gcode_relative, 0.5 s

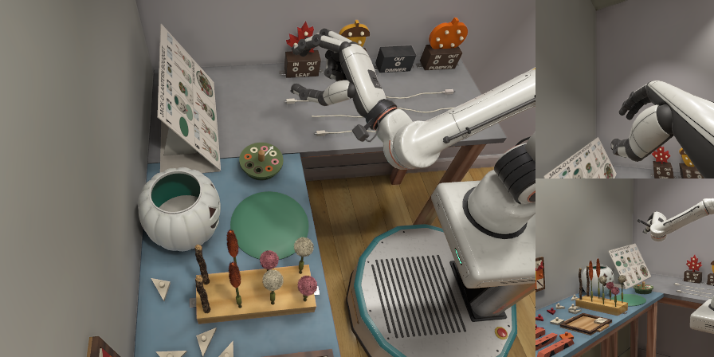R 606 -175 459, 72 -57 -40, -15 -69 70, 59, tips 21 25 176, 34 104 178, 9 105 178, -14 57 93, -30 55 85. Base. Camera 763 539 1057, -8 -58 -81, -100 9 3

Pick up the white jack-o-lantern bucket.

G91 G1 X57.6 Y24.9 Z-0.5 A2.6 B15.1 C14.5 S56.3
M100 (thumb) 0.3 1.9 0.2
M100 (index) 0.0 1.7 0.3
M100 (middle) 1.0 0.8 0.3
M100 (ring) 0.1 0.5 0.6
M100 (little) 0.7 0.0 -0.5
